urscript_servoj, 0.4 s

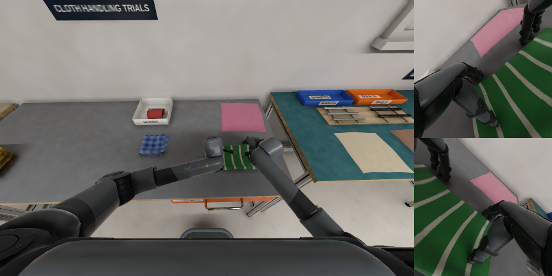R joints 1 31 -25 106 10 -58 31, 536 -230 815, 2 0 -100, 100 8 2, 96, tips 17 -10 122, 29 106 123, 6 107 124, -18 107 121. L joints 36 19 -70 88 3 -71 77, 542 -48 815, 2 0 -100, -100 6 -2, 96, tips 17 12 122, 29 -106 123, 6 -107 125, -18 -107 121. Torso joints 713. Base. Head 0 52. Camera 123 1 1461, 62 0 -79, 0 -100 0
servoj([0.0091, 0.5439, -0.4424, 1.8531, 0.1736, -1.0162, 0.5328]) # right
rq_move(0) # right
set_thumb([0.017, -0.010, 0.122]) # right
set_index([0.029, 0.106, 0.123]) # right
set_middle([0.006, 0.107, 0.124]) # right
set_ring([-0.018, 0.107, 0.121]) # right
servoj([0.6337, 0.3392, -1.2162, 1.5394, 0.0584, -1.2324, 1.3416]) # left
rq_move(0) # left
set_thumb([0.017, 0.012, 0.122]) # left
set_index([0.029, -0.106, 0.123]) # left
set_middle([0.006, -0.107, 0.125]) # left
set_ring([-0.018, -0.107, 0.121]) # left
set_torso([0.713])
set_base([0.000, 0.000, 0.0000])
set_head([-0.0016, 0.9079])

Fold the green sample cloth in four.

servoj([0.0027, 0.5508, -0.4362, 1.8777, 0.1782, -1.0317, 0.5324]) # right
set_thumb([0.018, -0.007, 0.123]) # right
set_middle([0.006, 0.106, 0.125]) # right
servoj([0.6320, 0.3482, -1.2109, 1.5640, 0.0502, -1.2482, 1.3409]) # left
set_thumb([0.018, 0.007, 0.124]) # left
set_index([0.029, -0.107, 0.123]) # left
set_base([0.000, 0.000, 0.0002])
set_head([-0.0002, 0.9077])
